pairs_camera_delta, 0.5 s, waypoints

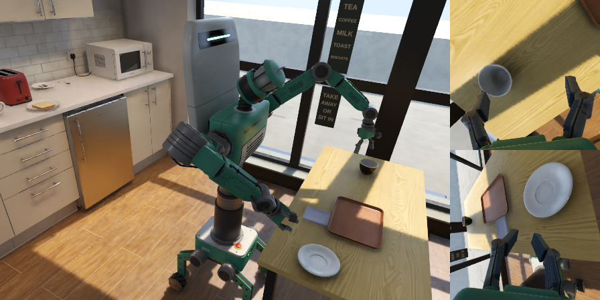R 254 281 1159, 61 55 57, -65 76 -4, 27. L 767 7 1687, 1 94 34, -84 19 -50, 116. Base. Camera 924, 6 -88 -47

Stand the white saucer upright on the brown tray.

R: position x=-1 y=+6 z=-3 rotation rx=+0.7 ry=+1.5 rz=-0.6 | L: position x=+6 y=-1 z=+6 rotation rx=-0.2 ry=+1.2 rz=-0.1 | base forward=+0 left=+0 turn_left=+0.0
